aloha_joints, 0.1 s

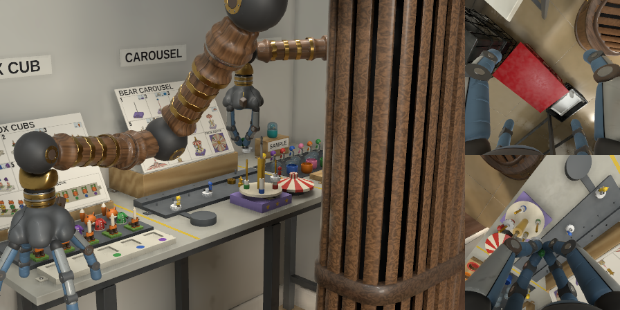R joints 51 72 -99 110 70 -88 58, 618 -201 1009, 0 1 -100, 100 6 0, 11, tips 0 -16 179, 13 0 179, 1 15 179, -14 0 178. L joints -4 42 102 116 -42 -102 -23, 249 653 900, 0 0 -100, 0 -100 0, 195, tips 0 110 179, 110 0 179, 0 -110 179, -110 0 179. Torso joints 486. Base. Camera -886 1140 1487, 73 -63 -25, -65 -76 0
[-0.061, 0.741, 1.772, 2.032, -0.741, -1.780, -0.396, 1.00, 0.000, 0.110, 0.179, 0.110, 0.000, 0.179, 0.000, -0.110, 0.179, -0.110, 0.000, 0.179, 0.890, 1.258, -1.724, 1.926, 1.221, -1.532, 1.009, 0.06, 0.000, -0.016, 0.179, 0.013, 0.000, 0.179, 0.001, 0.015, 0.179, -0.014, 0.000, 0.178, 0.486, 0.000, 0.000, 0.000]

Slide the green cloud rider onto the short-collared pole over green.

[-0.061, 0.741, 1.772, 2.032, -0.741, -1.780, -0.397, 1.00, 0.000, 0.110, 0.179, 0.110, 0.000, 0.179, 0.000, -0.110, 0.179, -0.110, 0.000, 0.179, 0.886, 1.249, -1.734, 1.937, 1.208, -1.533, 1.025, 0.00, 0.000, -0.005, 0.173, -0.001, -0.001, 0.171, 0.000, -0.002, 0.170, -0.001, 0.000, 0.170, 0.486, 0.000, 0.000, 0.000]
